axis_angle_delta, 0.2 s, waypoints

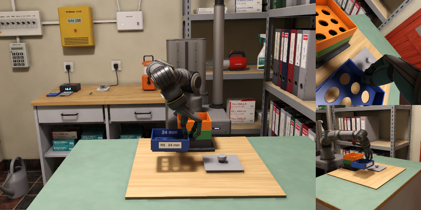R 577 -32 105, 0 -16 -99, 1 99 -16, 0, tips 13 34 105, 18 43 106, 2 44 104. Base. Camera 1548 -87 467, -97 -4 -25, -4 100 -3

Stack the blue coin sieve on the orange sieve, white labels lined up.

position: -0.2 0.6 5.7; rotation: 0.03 0.00 -1.00 16.5; thumb: 0.6 3.2 -1.7; index: -0.3 -2.1 -1.1; middle: 0.1 -0.8 -0.4
base: 0.0 0.0 0.0
